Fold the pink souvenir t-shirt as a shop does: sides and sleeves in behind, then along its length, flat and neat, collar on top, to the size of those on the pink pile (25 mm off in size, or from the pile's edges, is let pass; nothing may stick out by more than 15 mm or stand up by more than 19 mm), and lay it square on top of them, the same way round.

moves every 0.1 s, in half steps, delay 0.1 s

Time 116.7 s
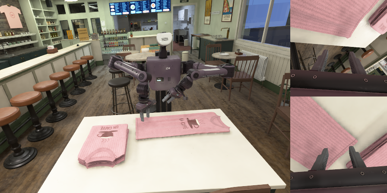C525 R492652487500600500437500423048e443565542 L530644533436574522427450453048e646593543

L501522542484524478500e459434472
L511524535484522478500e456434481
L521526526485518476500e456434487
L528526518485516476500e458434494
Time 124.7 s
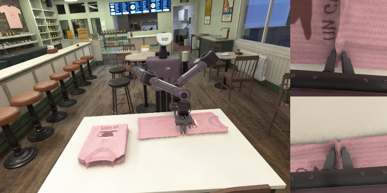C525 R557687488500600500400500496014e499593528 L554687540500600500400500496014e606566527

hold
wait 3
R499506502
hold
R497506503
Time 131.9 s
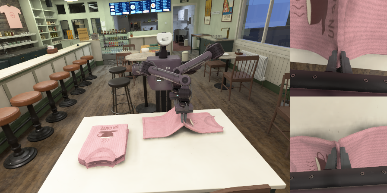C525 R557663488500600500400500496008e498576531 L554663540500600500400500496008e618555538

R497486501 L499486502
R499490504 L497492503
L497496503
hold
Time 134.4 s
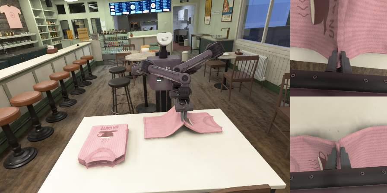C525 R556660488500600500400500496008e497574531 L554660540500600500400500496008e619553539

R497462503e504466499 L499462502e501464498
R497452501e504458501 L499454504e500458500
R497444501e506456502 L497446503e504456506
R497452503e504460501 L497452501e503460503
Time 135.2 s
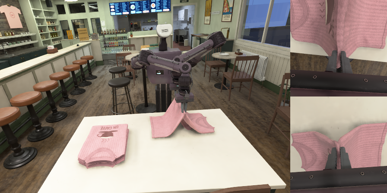C525 R557642488500600500400500496008e497556532 L554642540500600500400500496008e619536540

R497458503e504462501 L499458504e501462498
R499456504e504462499 L499458504e501460498
R499456504e504462499 L497456501e501458498
R497456503e504460499 L497456501e499458497
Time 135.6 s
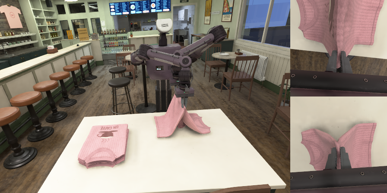C525 R556633488500600500400500496008e497547532 L554633540500600500400500496008e619527540

R497456503e504460501 L497456503e500458500
R497460503e504464499 L499460504e499462497
R497462503e504464499 L499462504e497464495
R497468501e505466497 L497468501e494464492
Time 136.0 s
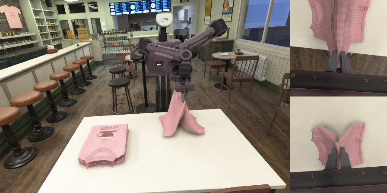C525 R556624488500600500400500496008e497538532 L554624540500600500400500496008e619518540

R497480503e504480499 L497480501e496476494
R497492503
hold
hold
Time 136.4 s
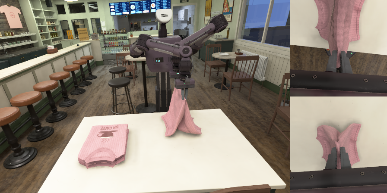C525 R556620488500600500400500496008e497533531 L554620540500600500400500496008e618512539

R499496504
hold
hold
hold
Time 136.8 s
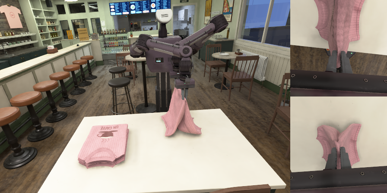C525 R557619488500600500400500496008e497533531 L554620540500600500400500496008e619512539

hold
hold
hold
hold
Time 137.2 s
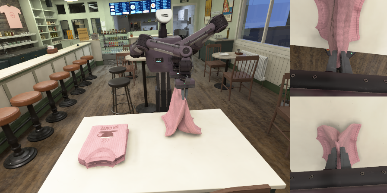C525 R557619488500600500400500496008e497533531 L554620540500600500400500496008e619512539

hold
hold
hold
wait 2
R497496503 L499494504
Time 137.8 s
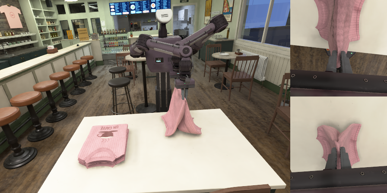C525 R557619488500600500400500496008e497533531 L554620540500600500400500496008e619512539

R497492503e505492504 L499490504
R499486504e506486506 L497486503
R499482504e508488507 L497482503
R498478506e506488506 L499478502
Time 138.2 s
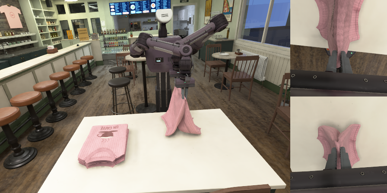C525 R557618488500600500400500496008e498531532 L554617540500600500400500496008e619511540

R497474503e504490506 L499474504
R497468503e504486508 L497470503
R497466503e506484508 L497466503
R497462503e509478511 L497462501
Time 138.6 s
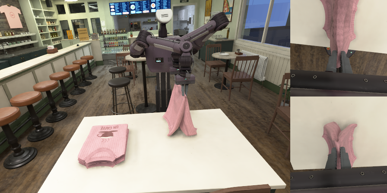C525 R557612488500600500400500496008e498527534 L554612540500600500400500496008e621509543

R497460503e510474516 L497462503501500498500
R497460503e510478516 L497462503
R497460503e511484512 L497460503
R497462503e510486509 L499462502
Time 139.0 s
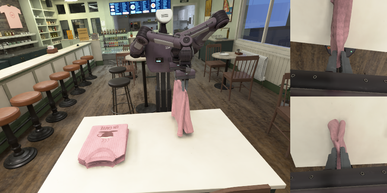C525 R556604488500600500400500496008e499522537 L554604540500600500400500496008e623506548

R499466504e510492508 L497464501
R497466503 L497468503
R497468503 L497468503
R497470503 L497470503
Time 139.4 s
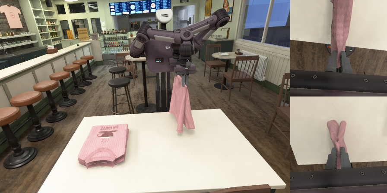C525 R557596488500600500400500496008e499519539 L554596540500600500400500496008e625504552

R497470503 L497472501
R493472502501502498500 L499472502500504500500
R487474500501506498500 L500472500500506500500
R484476497501510498500e501486511 L501476498501508498500
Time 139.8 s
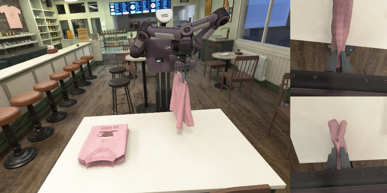C525 R556590488501600500400501497008e500516541 L555590540500600500400500498008e627503555

R480478496501512498500e498480512 L499478496501510498500
R477478494501514498500e491482510 L501478492501514498500
R473480493499516497500e485484506 L503480491499516496500
R469482492499518497500 L506482489499518496500
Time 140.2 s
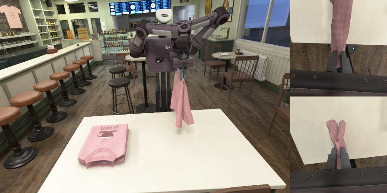C525 R552585486502600500400502507008e498512543 L555585538502600500400502507008e627501557

R466482493499520496500 L504482487499520496500
R465484493499522496500e473492499 L505484485499522496500
R463486492499524497500e474490502 L506486483499524497500
R461486491499526497500e470492501 L507488479497526497500
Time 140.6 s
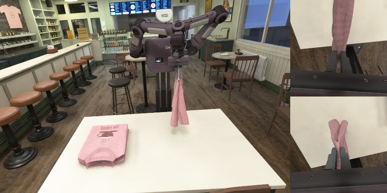C525 R545582483504600499403505523008e492509543 L557582534505600500403505523008e625499559

R460488493499526496500 L506490477497526495500
R458492494499528496500 L506492475497528495500
R456494494497530495500 L504490470497530495500e483488507
R456494494497530495500e458498501 L504492468497530495500e479488506
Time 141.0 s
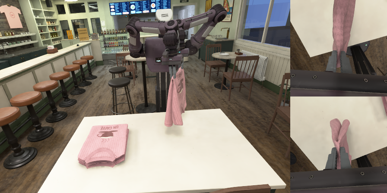C525 R537580481507600497410508543007e483507543 L559580528507600497410508542008e623497560

R455494496497530495500e460494506 L504494468497530495500e481490500
R456494498497530497500e460496506 L502496467497532495500
R458496499497532497500 L503498465495532496500
R458498499497532497500 L502498461495532496500
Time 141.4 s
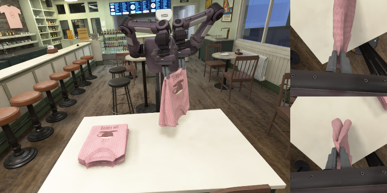C525 R527579480509599493423512562007e473506544 L560579520509599493423512562008e620495561

R458500501497532497500 L501498458495532496500
R460498501495532496500 L497498457495532496500
R461498504495532496500 L497498459495532496500
R465498505497530497500 L497498459495532496500
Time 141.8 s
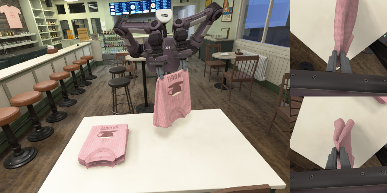C525 R518579479510599487441516579007e462507545 L560579510510599488441516579008e617494560

R466498506496530499500 L497498459497530497500
R471498505496530499500e479496512 L495498458496528499500e492512474
R473498506496528499500e484488518 L492500460494528498500
R475498506496526499500e485492514 L492500460494528498500
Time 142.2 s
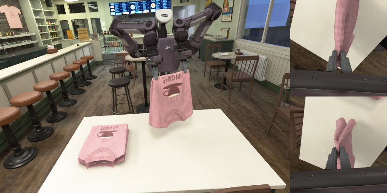C525 R511579479508598483460519590007e455508547 L559579501508598483460519590008e614495557

R474498508496526499500e482500509 L491498463496526499500
R477498507496524499500 L490496465496524501500
R479498506496522499500 L490498467496524501500e494512479
R483498507496522501500 L491498470496520499500e496518473
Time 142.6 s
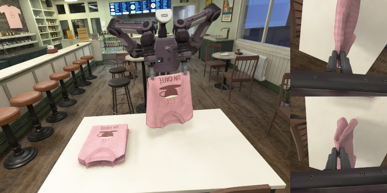C525 R506579480505597478478522595007e451507550 L557579492505597478479522595008e612495554

R487498506496520501500 L492498472496518499500e493516477
R490498505498516499500 L491498476496516501500e492508487
R489498507498514499500 L492498480496514501500
R492498506498510499500 L494498487498512499500
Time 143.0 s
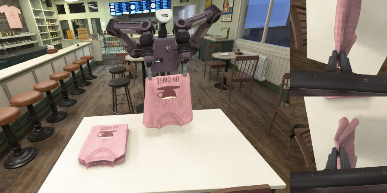C525 R503579481502597476492524597007e449507551 L555579485502597475492525597008e611498551

R494498504498508499500e505492504 L494498492498508499500
R496498505e510486508 L496498494497504501500
R499498504499502502500e509490505 L499498497500504500500
R499498504500502500500e507498498 L502498501
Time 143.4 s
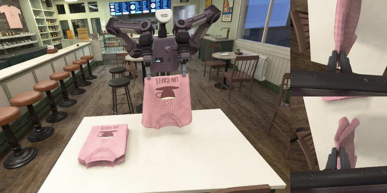C525 R501579481501597474497526597007e448505553 L553579483501597474497526597008e610498550

R499498502500502500500
L499498502
L499498502
R501498504
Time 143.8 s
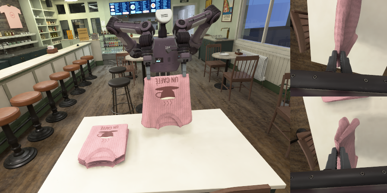C525 R501579481501597475498525597007e449505553 L554579482501597475498525597008e610498550

hold
hold
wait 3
L503498503
R501498504
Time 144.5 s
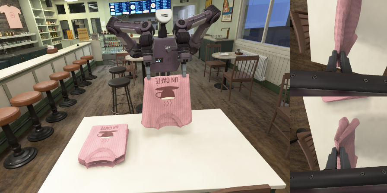C525 R501579481501597475498525597007e449505553 L554579482501597475498525597008e610498550

hold
R501496503
hold
hold
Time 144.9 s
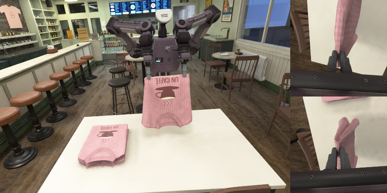C525 R502579481501597475498525597007e449505553 L554579482501597475498525597008e610498550

hold
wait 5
B500496500
B500488500
B501479500
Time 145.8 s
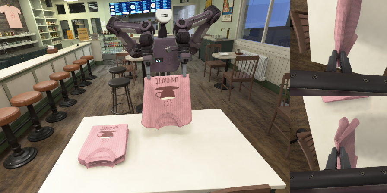C525 R501579481500597475498525597007e449505553 L554579482501597475498525597008e609498550

B502472500
B502464500
B502457500
B502452500
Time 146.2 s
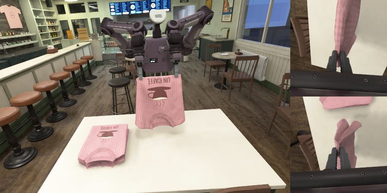C525 R487579481500597475498525597007e436505554 L539579482501597475498525597008e597498550

R501498504 B503448500
B503444500
B503441500
L497498503 B503439500
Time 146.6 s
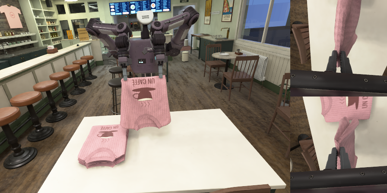C525 R464579482500597475498525597007e414505553 L516579483501597475498525597008e575498550

B503438500
B503439500
B503441499
B502443499
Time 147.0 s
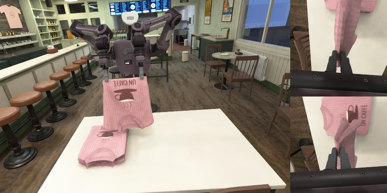C525 R436579482501597475498525597007e387505554 L488579483501597475498525597008e548498550

B502448500
B502453501
B503459500
B502465500
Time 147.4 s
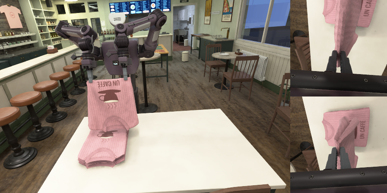C525 R413579482501597475498525597007e363505554 L465579483501597475498525597008e524498550

B501473500
B501480500
B501488500
hold
